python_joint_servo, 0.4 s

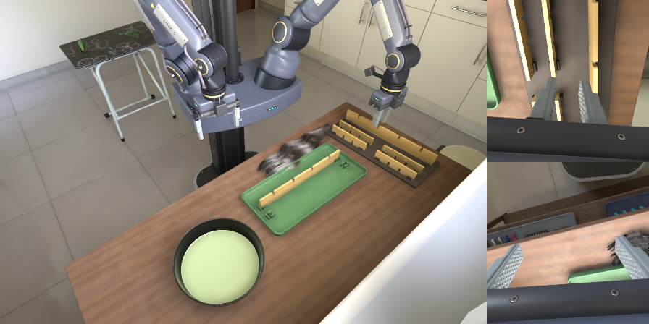R joints -17 4 -8 137 -27 46 29, 279 -200 163, 0 0 -100, 0 100 0, 110. L joints 6 30 -9 103 -21 44 4, 449 314 103, 0 0 -100, -5 100 0, 26. Torso joints 512. Base. Camera 946 -443 748, -62 30 -72, 47 88 -4
right.servo_j([-0.300, 0.065, -0.136, 2.386, -0.472, 0.810, 0.513])
right.gripper.move(0.110)
left.servo_j([0.110, 0.529, -0.157, 1.793, -0.374, 0.774, 0.070])
left.gripper.move(0.026)
torso.move(0.512)
base.move(0.000, 0.000, 0.000)

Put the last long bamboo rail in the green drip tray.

left.servo_j([0.161, 0.517, -0.204, 1.759, -0.335, 0.783, 0.124])
